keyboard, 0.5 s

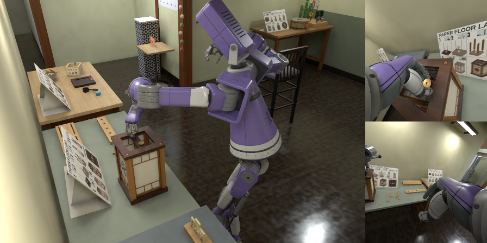R 174 606 1765, -31 91 -28, -94 -26 21, 38, tips 15 20 124, 23 73 126, 6 73 125, -10 40 66. L -253 784 1230, 0 100 0, 30 0 95, 23, tips 15 -28 125, 24 -65 126, 7 -66 125, -10 -40 66. Base. Camera 1095, -1 51 86, 100 2 0

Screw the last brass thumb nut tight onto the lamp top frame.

L> q1 x18 thumb 2 -15 -4 index -1 8 -2 middle -1 6 -2 ring 0 0 -2
